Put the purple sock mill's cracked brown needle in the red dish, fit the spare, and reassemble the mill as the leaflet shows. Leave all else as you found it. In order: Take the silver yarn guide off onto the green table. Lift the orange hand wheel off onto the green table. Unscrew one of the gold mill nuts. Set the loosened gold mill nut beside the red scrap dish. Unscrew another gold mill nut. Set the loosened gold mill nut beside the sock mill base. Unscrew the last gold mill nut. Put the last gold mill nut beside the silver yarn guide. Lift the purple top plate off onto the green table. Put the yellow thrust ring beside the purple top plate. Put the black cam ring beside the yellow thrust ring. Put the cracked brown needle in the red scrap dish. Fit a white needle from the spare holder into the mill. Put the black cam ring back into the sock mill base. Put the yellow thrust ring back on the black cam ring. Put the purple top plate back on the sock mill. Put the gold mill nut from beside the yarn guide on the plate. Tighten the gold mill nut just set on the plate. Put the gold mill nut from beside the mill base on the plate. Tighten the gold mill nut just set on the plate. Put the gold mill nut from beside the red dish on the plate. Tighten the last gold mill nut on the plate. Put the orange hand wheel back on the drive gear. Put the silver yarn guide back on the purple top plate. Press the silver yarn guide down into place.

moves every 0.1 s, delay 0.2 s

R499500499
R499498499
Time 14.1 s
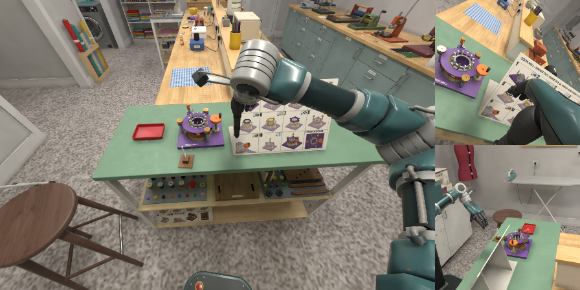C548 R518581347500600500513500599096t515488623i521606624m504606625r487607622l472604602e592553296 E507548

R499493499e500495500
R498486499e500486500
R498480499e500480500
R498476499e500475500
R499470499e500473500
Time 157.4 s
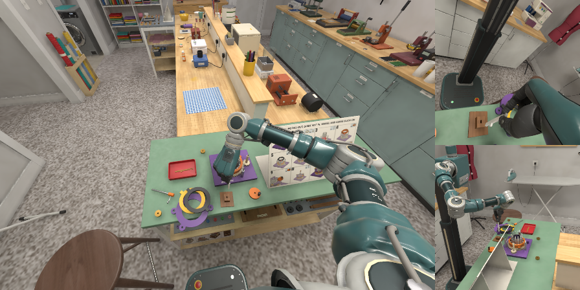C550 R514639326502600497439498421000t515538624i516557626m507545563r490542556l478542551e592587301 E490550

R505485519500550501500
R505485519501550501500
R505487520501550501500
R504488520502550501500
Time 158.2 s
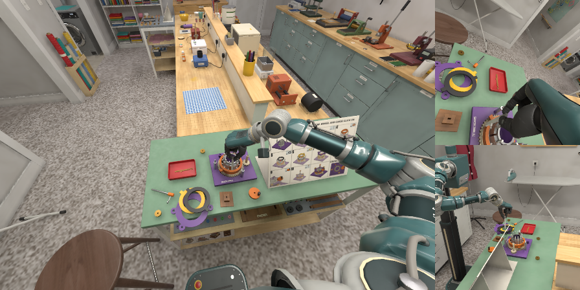C550 R519628343496600500411497546000t515538624i516557626m507545563r490542556l478542551e609579285 E490550

R503499517502548500500
R502504516501547500500
R501513512501535499500
R501522506501521499500
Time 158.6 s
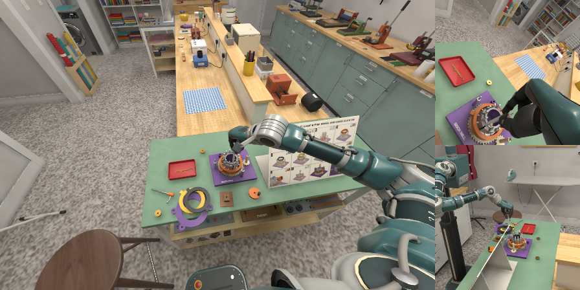C550 R521628350496600503451496587000t515538624i516557626m507545563r490542556l478542551e607584286 E490550

R501525501
R500523499501503499500
R499515499
R498507498
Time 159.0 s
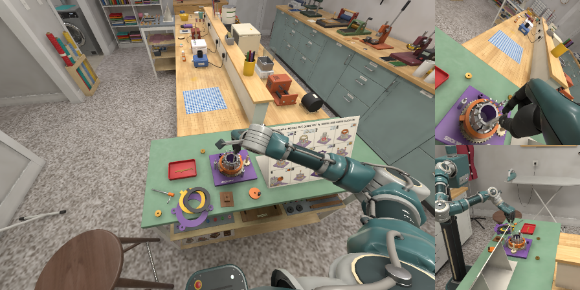C550 R522635354498600505484495599000t515538624i516557626m507545563r490542556l478542551e601592288 E490550

hold
hold
hold
R499505500
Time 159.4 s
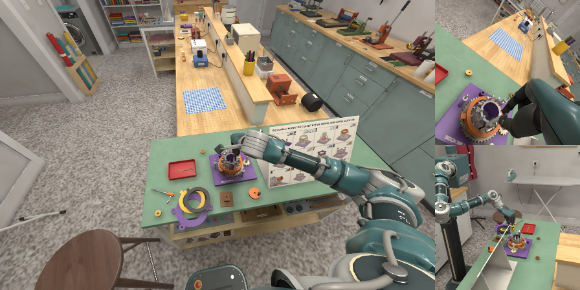C550 R522639354499600506485494599000t515538624i516557626m507545563r490542556l478542551e601594288 E490550

R499510501499500500500
R499509500
hold
hold
hold
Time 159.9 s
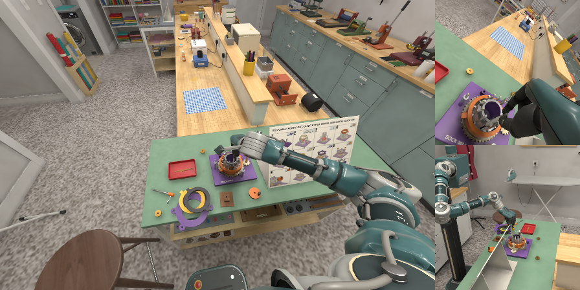C550 R522642354499600504485495599000t515538624i516557626m507545563r490542556l478542551e600595288 E490550

R498499498501500500500
R497499498502500500500
hold
hold
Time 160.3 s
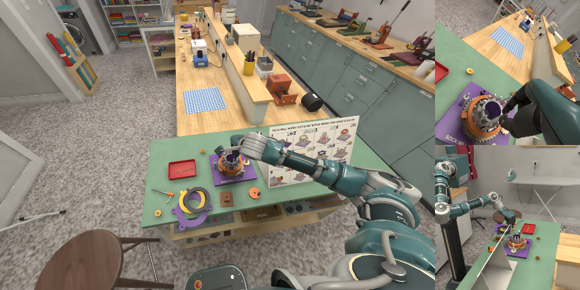C550 R521642354499600505485495599000t515538624i516557626m507545563r490542556l478542551e600595288 E490550

hold
R499499498
R499498498
hold
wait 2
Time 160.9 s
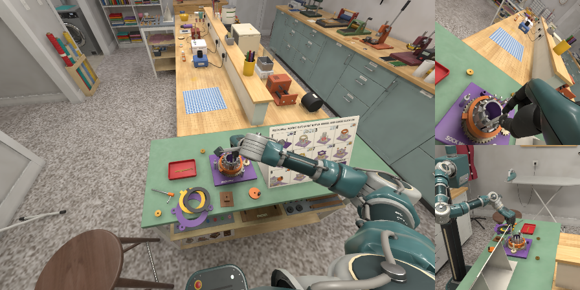C550 R521641354499600506485494599000t515538624i516557626m507545563r490542556l478542551e600595287 E490550

hold
R500499499501500499500
hold
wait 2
R500501499e502496501
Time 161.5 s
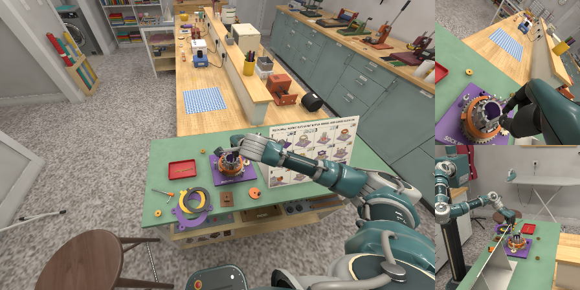C550 R521641354499600507484493599000t515538624i516557626m507545563r490542556l478542551e600595287 E490550

R500503499
R501504499
R500505499
R499504499
R498503499
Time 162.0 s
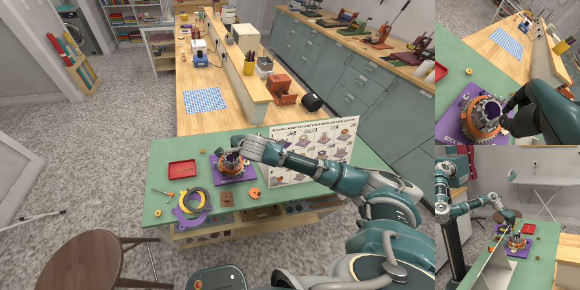C550 R522642354499600507485493599000t515538624i516557626m507545563r490542556l478542551e601594288 E490550

R499503499
R500505498
R500505498501499500500
R499505498
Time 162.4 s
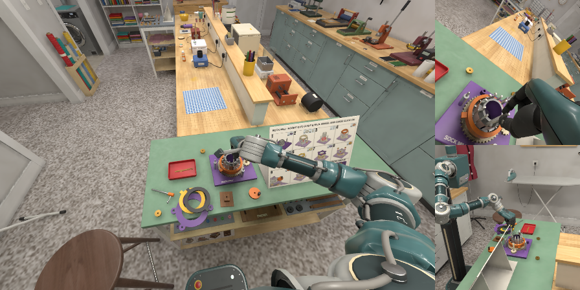C550 R522644354499600507485493599000t515538624i516557626m507545563r490542556l478542551e600595287 E490550

R499505499501500500500
R499506498
R499505498501500500500
R499505498
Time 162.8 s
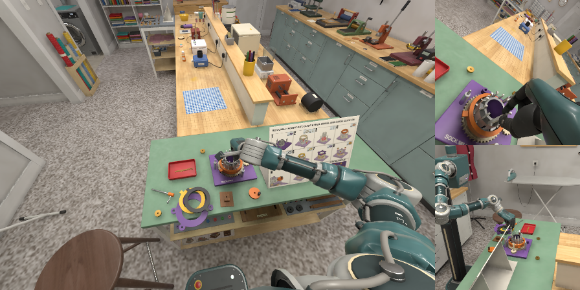C550 R522646354499600508484492598000t515538624i516557626m507545563r490542556l478542551e600596287 E490550

R499504499
R499504499
R499504499
R499505499
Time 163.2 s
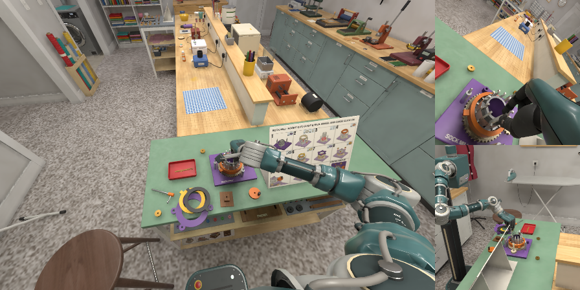C550 R522649354499600509484491598000t515538624i516557626m507545563r490542556l478542551e600597286 E490550

R499505499
R499504499
R499504499
R499505499
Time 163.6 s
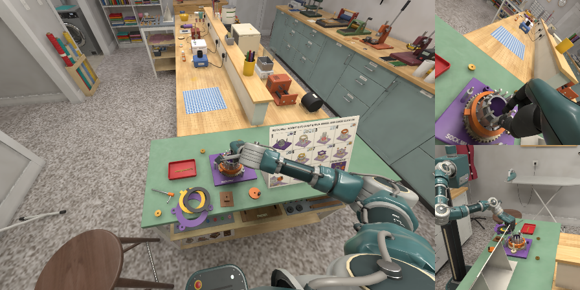C550 R522651354499600509484491598000t515538624i516557626m507545563r490542556l478542551e600598285 E490550

R499506500499500500500
R499505500
R499505500499500500500
R499505499
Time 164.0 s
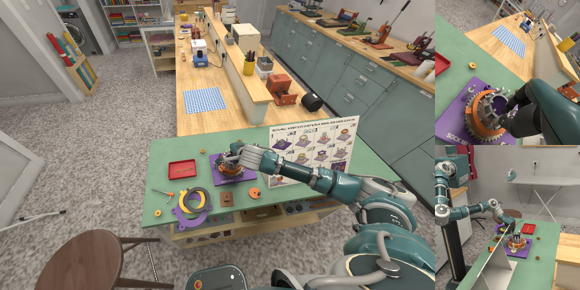C550 R522653354499600508484492598000t515538624i516557626m507545563r490542556l478542551e599599285 E490550

R499505499
R499504499
R499504499
R499504499
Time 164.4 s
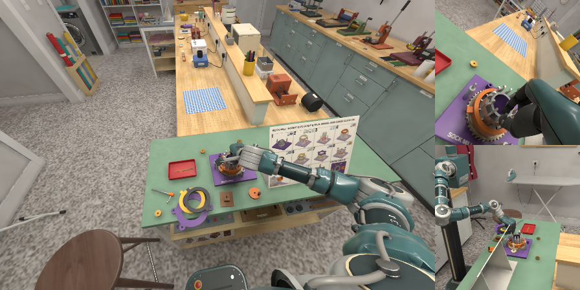C550 R522655354499600507484493598000t515538624i516557626m507545563r490542556l478542551e599599285 E490550

R499504499
hold
hold
hold
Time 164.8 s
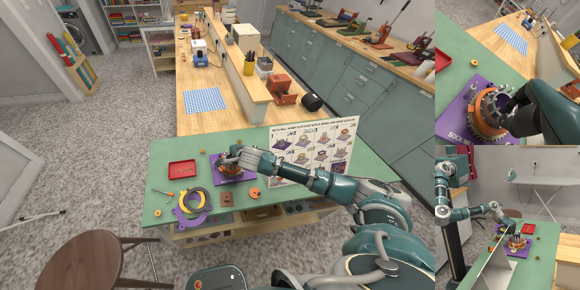C550 R522657354499600507484493598000t515538624i516557626m507545563r490542556l478542551e598600285 E490550

Rt501504499i500495499
R500498498t500501500i500499500
Rt500499500i500501500
R499496499t500499500i500502500
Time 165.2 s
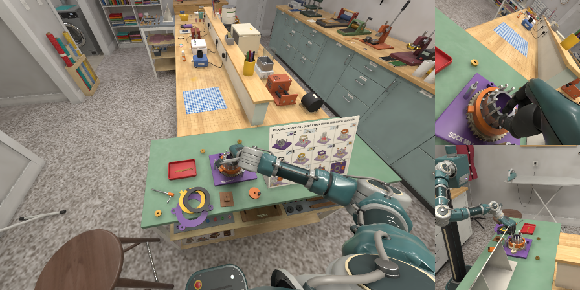C550 R522657354499600507484493598000t515538624i516557626m507545563r490542556l478542551e598600285 E490550

R499488499t500498500
R499478499t500497500i500503500
R498472498t500493500i499506500m500500502r500498502l500499501
R493471494499501500500m500500504r500498506l501498505e501490508
